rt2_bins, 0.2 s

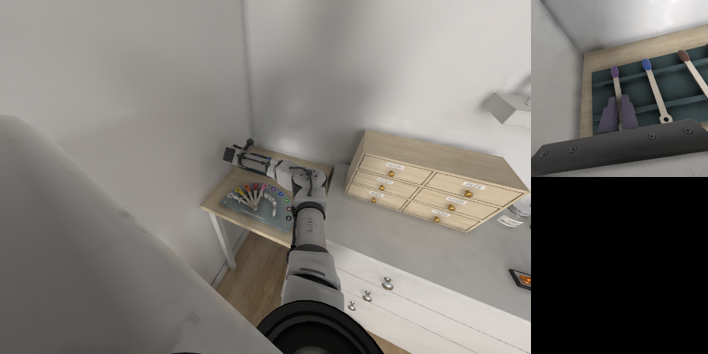R 791 515 830, 72 14 -68, 19 -98 0, 9. Camera 237 47 1416, 59 41 -70, 57 -82 0

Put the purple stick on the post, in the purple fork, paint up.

0 127 127 141 128 128 128 255
